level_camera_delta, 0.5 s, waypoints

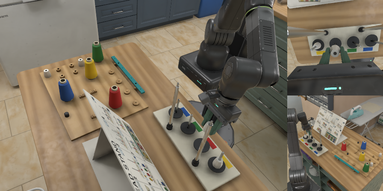R 239 621 469, -16 98 -8, -46 0 89, 30. Base. Camera 764, 3 72 70, 100 -4 0

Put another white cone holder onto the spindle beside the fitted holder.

R500534500500500500495 B500500500
